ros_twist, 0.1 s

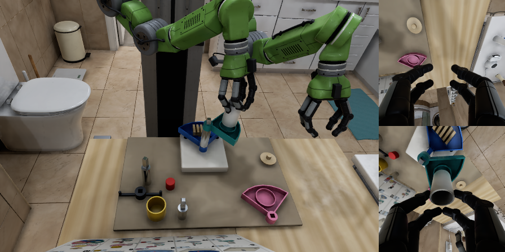R 437 183 1057, 28 19 -94, -69 73 -6, 40, tips 18 -27 146, 18 29 146, -18 8 141, -18 -8 141. L 520 393 1049, 31 13 -94, 8 98 17, 35, tips 18 26 147, 18 -25 147, -18 -25 146, -18 25 146. Base. Camera 985 -21 1497, -72 9 -68, 6 100 7

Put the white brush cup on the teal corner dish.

right_twist: {linear: {x: -0.009, y: 0.006, z: -0.048}, angular: {x: 0.06, y: 0.05, z: 0.09}}
right_gripper: {position: 0.025}
right_thumb: {thumb_x: 0.000, thumb_y: 0.000, thumb_z: 0.000}
right_index: {index_x: 0.000, index_y: 0.000, index_z: 0.000}
right_middle: {middle_x: 0.000, middle_y: 0.000, middle_z: 0.000}
right_ring: {ring_x: 0.000, ring_y: 0.000, ring_z: 0.000}
left_twist: {linear: {x: 0.000, y: 0.000, z: 0.000}, angular: {x: 0.00, y: 0.00, z: 0.00}}
left_gripper: {position: 0.035}
left_thumb: {thumb_x: 0.000, thumb_y: 0.000, thumb_z: 0.000}
left_index: {index_x: 0.000, index_y: 0.000, index_z: 0.000}
left_middle: {middle_x: 0.000, middle_y: 0.000, middle_z: 0.000}
left_ring: {ring_x: 0.000, ring_y: 0.000, ring_z: 0.000}
cmd_vel: {linear: {x: 0.000, y: 0.000}, angular: {z: 0.00}}
